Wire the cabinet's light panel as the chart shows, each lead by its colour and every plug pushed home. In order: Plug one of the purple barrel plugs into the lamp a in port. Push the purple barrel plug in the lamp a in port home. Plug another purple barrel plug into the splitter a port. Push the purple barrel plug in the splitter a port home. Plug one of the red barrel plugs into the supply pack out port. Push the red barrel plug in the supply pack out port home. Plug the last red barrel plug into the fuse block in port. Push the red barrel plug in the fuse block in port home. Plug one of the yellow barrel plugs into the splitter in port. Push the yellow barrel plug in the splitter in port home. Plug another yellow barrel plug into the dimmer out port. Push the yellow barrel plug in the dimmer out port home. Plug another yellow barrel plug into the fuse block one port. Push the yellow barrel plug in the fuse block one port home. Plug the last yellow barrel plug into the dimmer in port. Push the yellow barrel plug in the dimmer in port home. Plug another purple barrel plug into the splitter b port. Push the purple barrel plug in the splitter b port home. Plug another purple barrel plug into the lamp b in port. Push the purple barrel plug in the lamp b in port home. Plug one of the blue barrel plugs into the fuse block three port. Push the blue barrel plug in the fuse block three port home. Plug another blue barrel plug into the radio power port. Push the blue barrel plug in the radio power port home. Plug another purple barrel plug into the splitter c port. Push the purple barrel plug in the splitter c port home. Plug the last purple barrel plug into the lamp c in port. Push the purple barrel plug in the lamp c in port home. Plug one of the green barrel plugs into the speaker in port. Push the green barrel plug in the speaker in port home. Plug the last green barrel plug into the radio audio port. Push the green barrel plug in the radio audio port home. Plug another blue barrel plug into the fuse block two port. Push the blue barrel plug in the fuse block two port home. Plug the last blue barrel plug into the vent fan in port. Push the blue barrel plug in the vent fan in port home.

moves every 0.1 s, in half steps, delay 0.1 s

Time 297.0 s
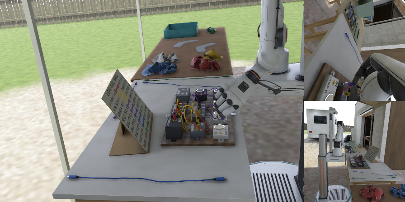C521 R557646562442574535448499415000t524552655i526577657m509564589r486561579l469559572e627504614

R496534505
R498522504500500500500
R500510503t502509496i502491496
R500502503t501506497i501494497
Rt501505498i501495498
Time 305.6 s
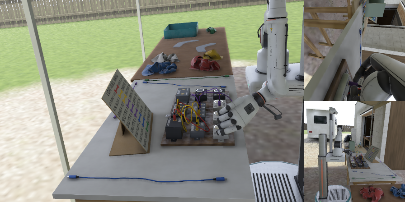C521 R555660562428555542449500414001t523551654i526582656m510564589r485561580l469560572e623520590

Rt501494501m500499508r500500505l500500504
Rt501496501m500499508r500498505l500498505
Rm499500509r500497509l501497508
R501498502t501499500i500502500m499500508
R507492500498500497500t501498500i500502500m499499507r500501505l501500504
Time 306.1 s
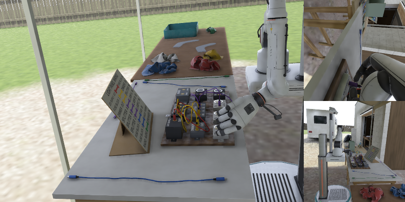C521 R555660562428555542449500414008t524545654i525587656m509563599r486558588l469556580e623520590

R515484497496500491500m500499505r500500503l501500502
R525470490491500484500t500499500r500500503l501500502
R531458485486500481500
R534442482480502483500l501499501
R532430486478504487500
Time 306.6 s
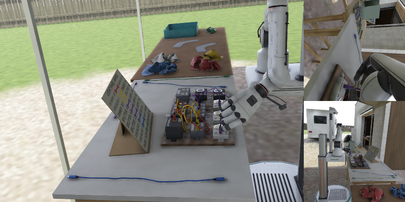C521 R561653559435566537450498414010t525544654i525589657m509561605r486558593l470556584e627512599

R530414490474504492500
R521410502472508496500
R505414521473514497500
R487428539475520496500
R463448552479526495500
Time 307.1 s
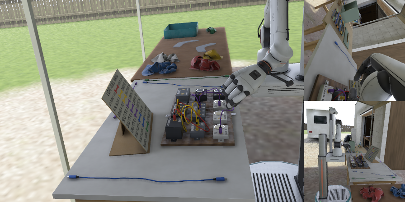C521 R567632559441577524443481420010t525544654i525589657m509561605r486558593l470555584e635499624

R448462558482532496500
R442474562483534497500
R438478568484536499500
R440484574486536498500
R442492580489538498500
